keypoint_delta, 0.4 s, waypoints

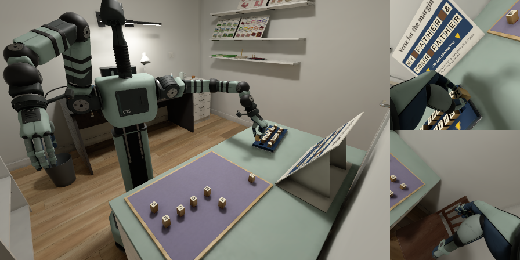R -365 258 386, 0 100 0, 52 0 -85, 81, tips 13 -10 103, 18 89 104, 3 90 105, -11 90 102. L 340 473 863, -1 100 0, -78 -1 63, 7, tips 13 -25 104, 13 -52 105, 6 -38 53, -8 -36 47. Base. Camera 561, 0 45 89, 100 1 0

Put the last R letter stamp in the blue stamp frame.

R500500500499500500499500500 L539520531508501497497501506t501485495i502514495m500500500r500500500 B500500500
